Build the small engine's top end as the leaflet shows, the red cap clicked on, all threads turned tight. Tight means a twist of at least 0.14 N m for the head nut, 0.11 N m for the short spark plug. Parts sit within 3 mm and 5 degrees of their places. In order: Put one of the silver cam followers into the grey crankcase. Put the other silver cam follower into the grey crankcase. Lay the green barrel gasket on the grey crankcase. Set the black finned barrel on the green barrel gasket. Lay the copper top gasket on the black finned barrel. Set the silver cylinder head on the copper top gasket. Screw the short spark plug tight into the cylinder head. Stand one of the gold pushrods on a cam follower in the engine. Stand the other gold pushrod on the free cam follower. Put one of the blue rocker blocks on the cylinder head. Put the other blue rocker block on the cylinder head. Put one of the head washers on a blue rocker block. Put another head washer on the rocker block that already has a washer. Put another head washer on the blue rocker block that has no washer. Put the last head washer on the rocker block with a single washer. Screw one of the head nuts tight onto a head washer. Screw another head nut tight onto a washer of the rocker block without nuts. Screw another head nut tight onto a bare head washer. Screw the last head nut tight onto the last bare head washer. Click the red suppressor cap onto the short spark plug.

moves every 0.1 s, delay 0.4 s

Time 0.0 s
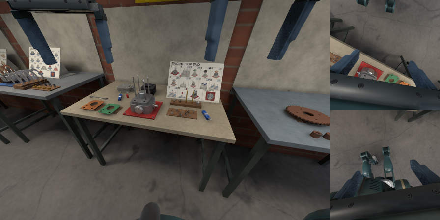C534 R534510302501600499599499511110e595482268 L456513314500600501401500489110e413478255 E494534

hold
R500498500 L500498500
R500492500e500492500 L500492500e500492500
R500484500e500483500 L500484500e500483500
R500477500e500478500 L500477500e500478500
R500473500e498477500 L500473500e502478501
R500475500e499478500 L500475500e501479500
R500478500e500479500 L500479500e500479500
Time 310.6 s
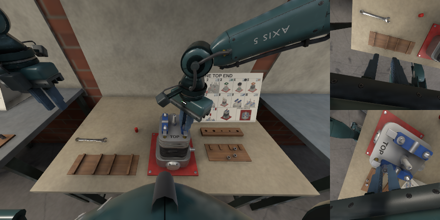C541 R518575311501600500436500577013e581487286 L418556315500600500600500501029e372531263 E500541

hold
hold
hold
R500499500500500500510
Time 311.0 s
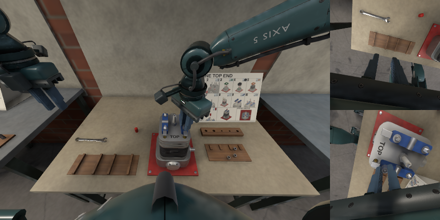C541 R518575311501600500446500584014e580487285 L418556315500600500600500501029e372531263 E500541

R500495500500500500509
R502490500
R505486500500498500500
R515490500500494500500
R531500499500489500500e529505489
R544510499500486500500e540513488
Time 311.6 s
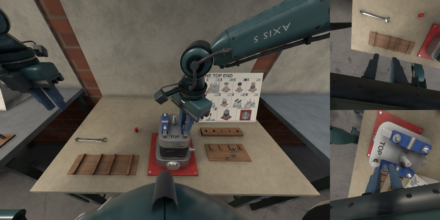C541 R518573311501600500446500584023e581486284 L418556315500600500600500501029e372531263 E500541

R548515499500484500500e550528492
R545517498500485500500e551539495
R538516499500487500500e542536493
R533515499500488499500e532530490
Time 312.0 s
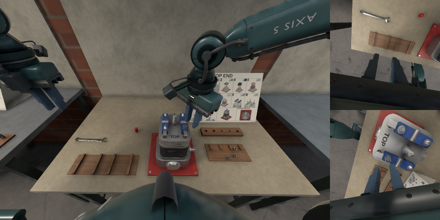C541 R527571310500600500437500577023e592488280 L418556315500600500600500501029e372531263 E500541

R533516499500488499500e530531488
R537520499500487499500e532536484
R540526499500485500500e532542480
R540533498500485500500e529545478
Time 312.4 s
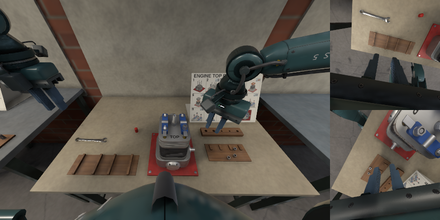C541 R545578310499600500422499562023e611504277 L418556315500600500600500501029e372531263 E500541

R537538498500485499500e522538479
R531542499500489499500e516534483
R525545499500495499500e510529488
R519548500
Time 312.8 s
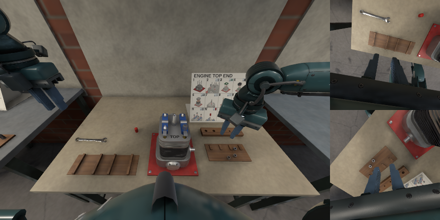C541 R560587309499600500410499545023e625521268 L418556315500600500600500501029e372531263 E500541

R513549500e503520499
R507543500
R503533499
R500520500
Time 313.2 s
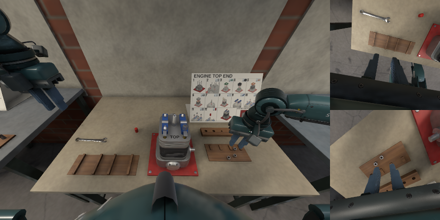C541 R573606309500600500406500533023e629533263 L418556315500600500600500501029e372531263 E500541

R500509500
R500502500
hold
hold
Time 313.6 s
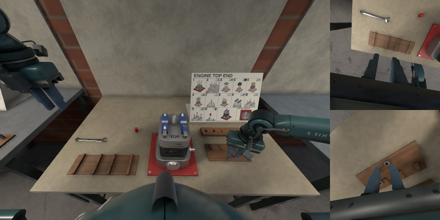C541 R575623309500600500406500533023e629538265 L418555315500600500600500501029e372531263 E500541

hold
R498506502500499500500
R496512503
R497514502500499499500
R499511500
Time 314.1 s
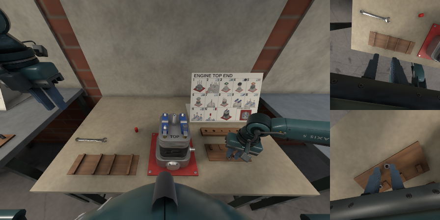C541 R575624309500600500406500533023e629538265 L418555315500600500600500501029e372531263 E500541

R500506499
R500502500
hold
R500500500500500500478
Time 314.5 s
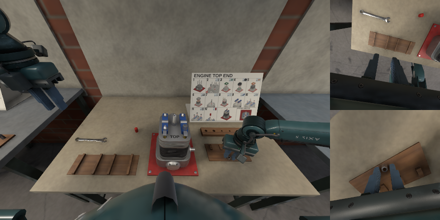C541 R574629310501600500405500532023e627540269 L418555315500600500600500501029e372531263 E500541

hold
hold
hold
hold
hold
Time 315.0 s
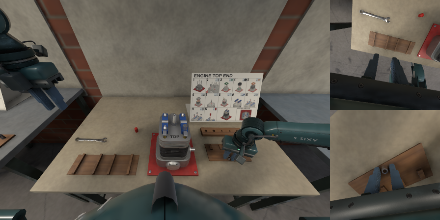C541 R574629309501600500405500532013e627540269 L418555315500600500600500501029e372531263 E500541

R500490500500498500500
R500479500500495500500
R500471500500482500500
R500468501499467500500
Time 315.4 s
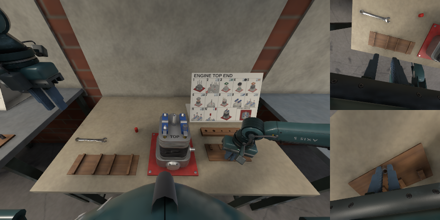C541 R574629309501600500405500532013e627540269 L418555315500600500600500501029e372531263 E500541

R498466501499460500500
R496466501499459500500e501488496
R491467502500458500500e499488501
R485468504500458500500e496487507
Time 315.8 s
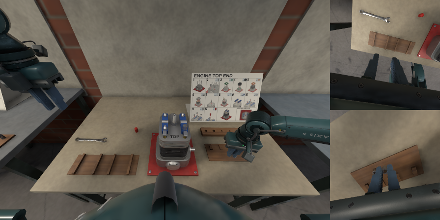C541 R574618310500600500400500506013e629537265 L418555315500600500600500501029e372531263 E500541

R479472505500458500500e492486514
R476475506500458500500
R473478506500458500500
R472480506500458500500
